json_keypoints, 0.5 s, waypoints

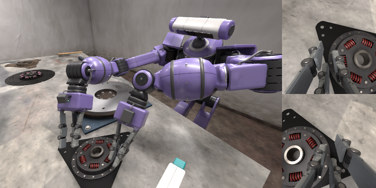R 854 -61 51, 44 40 -80, 48 -86 -17, 14. L 779 91 52, 59 11 -80, 39 -90 17, 14. Camera 943 341 439, -63 -60 -49, -70 71 3
{"right": {"points": [801.6, -109.6, 147.1, 845.8, -46.3, 53.6, 862.4, -75.8, 47.8]}, "left": {"points": [707.9, 78.1, 147.6, 785.6, 75.6, 54.6, 772.1, 106.5, 48.8]}}

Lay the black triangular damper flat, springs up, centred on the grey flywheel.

{"right": {"points": [794.7, -94.0, 131.9, 838.8, -30.6, 38.4, 855.5, -60.1, 32.6]}, "left": {"points": [715.1, 62.9, 132.9, 792.8, 60.4, 39.9, 779.3, 91.3, 34.1]}}
